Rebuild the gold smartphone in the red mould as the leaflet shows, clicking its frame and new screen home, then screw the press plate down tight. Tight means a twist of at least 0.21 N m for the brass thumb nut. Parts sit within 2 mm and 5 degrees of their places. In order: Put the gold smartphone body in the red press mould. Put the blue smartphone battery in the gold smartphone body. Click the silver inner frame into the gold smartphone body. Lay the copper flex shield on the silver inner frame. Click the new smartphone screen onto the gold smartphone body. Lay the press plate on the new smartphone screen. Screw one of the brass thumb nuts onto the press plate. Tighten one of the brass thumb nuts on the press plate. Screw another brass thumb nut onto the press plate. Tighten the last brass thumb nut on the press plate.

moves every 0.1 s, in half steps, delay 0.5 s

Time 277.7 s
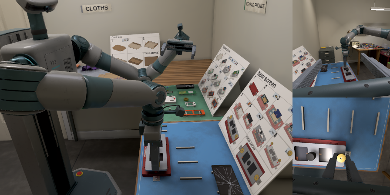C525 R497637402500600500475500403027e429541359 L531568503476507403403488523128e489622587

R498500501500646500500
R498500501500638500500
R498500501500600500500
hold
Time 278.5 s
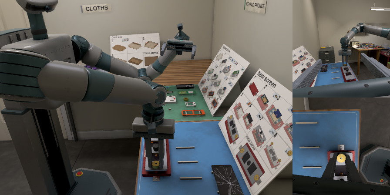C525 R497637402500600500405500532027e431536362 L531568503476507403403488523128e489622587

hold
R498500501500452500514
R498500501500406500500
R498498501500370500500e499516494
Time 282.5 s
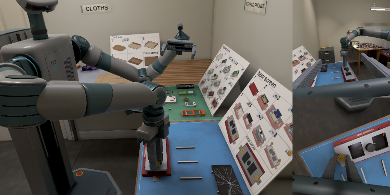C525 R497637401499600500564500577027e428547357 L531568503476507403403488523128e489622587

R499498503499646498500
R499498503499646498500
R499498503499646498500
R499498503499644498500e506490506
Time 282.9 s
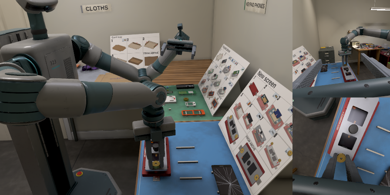C525 R497637401499600500600501494027e429546358 L531568503476507403403488523128e489622587

R499498503499644498500
R499498503499646498500
R499498503499646498500e507486508
R499498503499646498500
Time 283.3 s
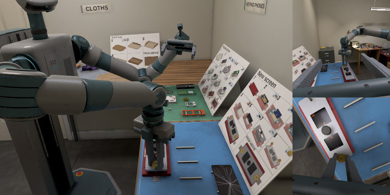C525 R497637402499600500570500429027e429544358 L531568503476507403403488523128e489622587

R500498500499646498500
R500498500499646498500e507484510
R500498500499646498500
R500498500499644498500
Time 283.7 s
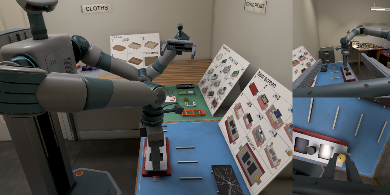C525 R497637402499600500495500400027e429542359 L531568503476507403403488523128e489622587

R500498500499644498500e508482511
R498498501500646500500
R498498501500638500500
R498498501500600500500
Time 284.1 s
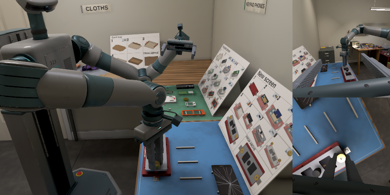C525 R497638402500600500423500437027e430540360 L531568503476507403403488523128e489622587

hold
hold
R498498501500506500500
hold
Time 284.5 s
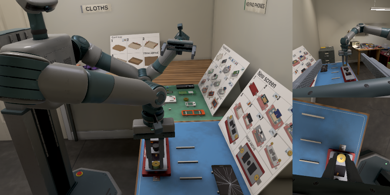C525 R497638402500600500403500524027e431536362 L531568503476507403403488523128e489622587

hold
hold
R498498501500454500514
R498498501500408500500e501512497
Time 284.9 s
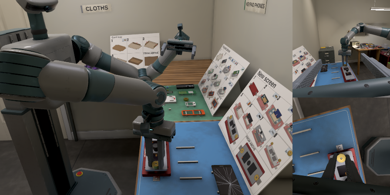C525 R497638402499600500411500546027e431536362 L531568503476507403403488523128e489622587

R498498501500372500500
R497498499500358500500
R497498499500356500500e503518496
R497500499500354500500
R498498501500354500500
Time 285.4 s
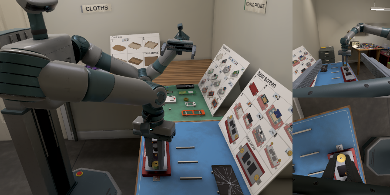C525 R497638402500600500406500535040e431536362 L531568503476507403403488523128e489622587

R498498501500354500500
R498498501500354500500e500516496
R498500501500354500500
R498498501500354500500
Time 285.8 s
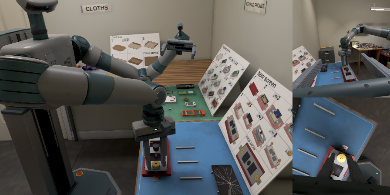C525 R497638402500600500405499467041e430539361 L531568503476507403403488523128e489622587

R498498501500356500500e501514497
R497498499500356500500
R498498501500356500500
R498498501501354502500e505510502
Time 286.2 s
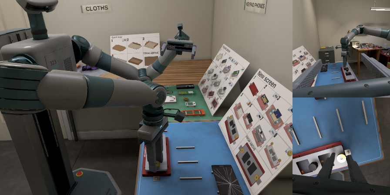C525 R497638402500600500461500408041e430541359 L531568503476507403403488523128e489622587

R498498501501354502500
R498498501500354500500
R498498501500354500500
R498498501500354500500e502512499
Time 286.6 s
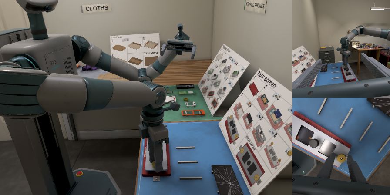C525 R497638402500600500542500409041e429543359 L531568503476507403403488523128e489622587

R498498501500354500500
R498498501500354500500
R497498499500354500500e505510502
R497498499498356501500
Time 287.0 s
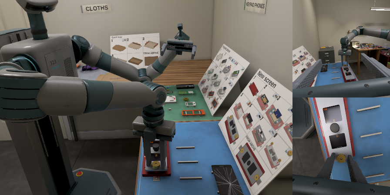C525 R497638402500600500595500470041e429545358 L531568503476507403403488523128e489622587

R500498500500356500500
R498498501500356500500e505512502
R498500501500362500500
R497498499500402500500
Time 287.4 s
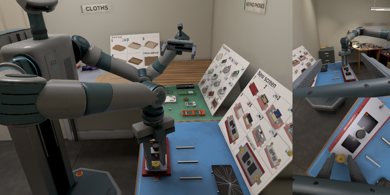C525 R497637402500600500586500551041e428547357 L531568503476507403403488523128e489622587

R497498499500454500477
R498498501500526500500
R498498501500586500500e508492507
R498498501500624500500
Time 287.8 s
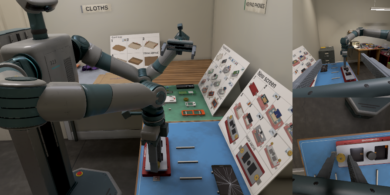C525 R497638402500600500521500598041e428549357 L531568503476507403403488523128e489622587

R498498501500640500500
R498498501500644500500
R498498501500646500500e508492507
R498498501500646500500
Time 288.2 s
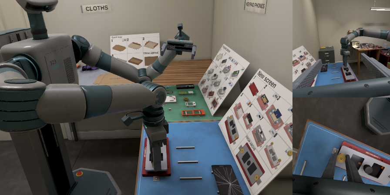C525 R497638402500600500491500600027e428549357 L531568503476507403403488523128e489622587

R498498501500646500500
R498498501500646500500e509488509
R498498501500646500500
R498498501500644500500
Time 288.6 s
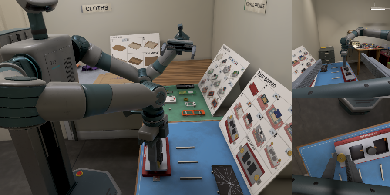C525 R497638402500600500555500583027e428548357 L531568503476507403403488523128e489622587

R499498503500644500500
R499498503500644500500e508494507
R499498503500646500500
R499498503500646500500e509488509
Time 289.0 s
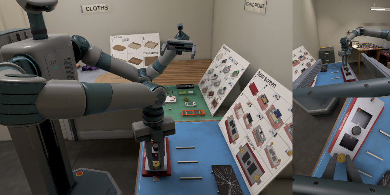C525 R497638402500600500599500515027e429546358 L531568503476507403403488523128e489622587

R498498501500646500500
R498498501500646500500
R498498501499646498500e507488508
R498498501499646498500
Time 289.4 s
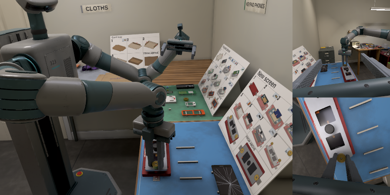C525 R497638402500600500578500437027e429545358 L531568503476507403403488523128e489622587

R498498501499646498500
R498498501500646500500e510486510
R498498501500644500500
R498498501500644500500
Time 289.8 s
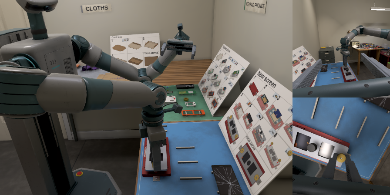C525 R497638402500600500495500400027e429542359 L531568503476507403403488523128e489622587

R498498501500644500500e511486512
R498498501500646500500
R498498501500638500500
R498498501500600500500
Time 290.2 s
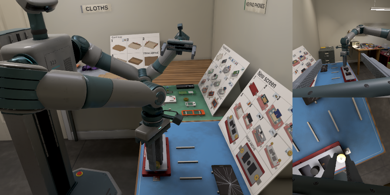C525 R497638402500600500423500437027e430539360 L531568503476507403403488523128e489622587

hold
R498498501500522500500
hold
hold
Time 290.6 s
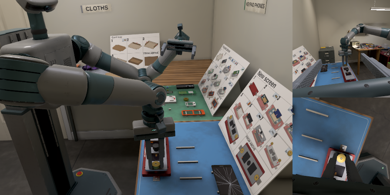C525 R497638402500600500401500514027e430537361 L531568503476507403403488523128e489622587

hold
hold
R498498501500454500514e506504503
R498498501500408500513
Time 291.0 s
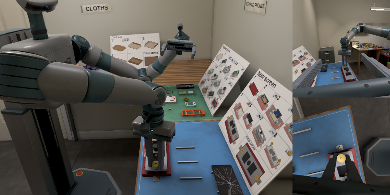C525 R497638402500600500411500545027e430536361 L531568503476507403403488523128e489622587

R498498501500374500500
R497500499500362500500
R497500499500360500500e503520496
R498500501500358500500
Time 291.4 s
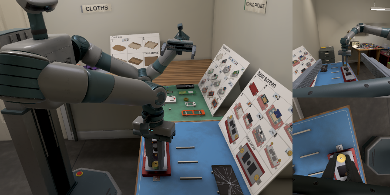C525 R497638402500600500411500546028e430536361 L531568503476507403403488523128e489622587

R498498501500358500500
R498498501500358500500e501514497
R498498501500358500500
R498498501500358500500
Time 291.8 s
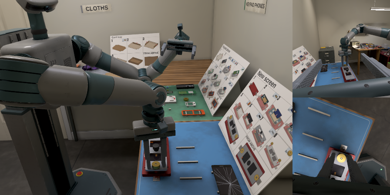C525 R497638402500600500402500479040e430538361 L531568503476507403403488523128e489622587

R498498501500358500500e501512497
R498498501500358500500
R497498499500358500500
R497498499500358500500
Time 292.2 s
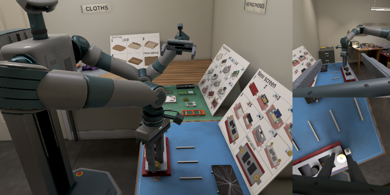C525 R497638402500600500457500410040e430541360 L531568503476507403403488523128e489622587

R498498501500356500500e501514497
R498498501501356502500
R498498501501358502500
R498498501500358500500e505512502
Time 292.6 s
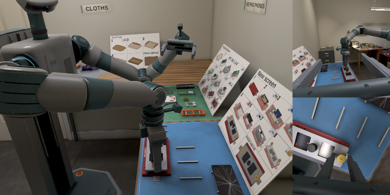C525 R497638402500600500527500404040e429543359 L531568503476507403403488523128e489622587

R498500501500358500500
R498498501500358500500
R498498501500358500500e505510502
R498498501500358500500
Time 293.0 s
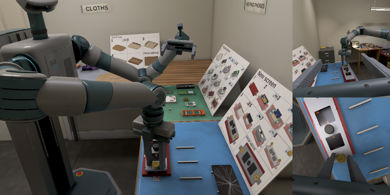C525 R497638402499600500593500463040e429545358 L531568503476507403403488523128e489622587

R498498501500358500500
R497498499500358500500e506508503
R497498499500358500500
R497498499500366500500
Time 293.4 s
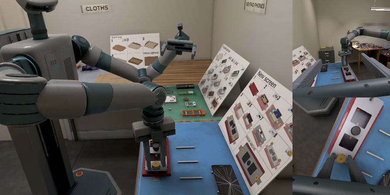C525 R497638402500600500594500533040e429547358 L531568503476507403403488523128e489622587

R498498501500404500500
R498498501498456501478
R498498501498528501500
R498498501500586500500e507496505
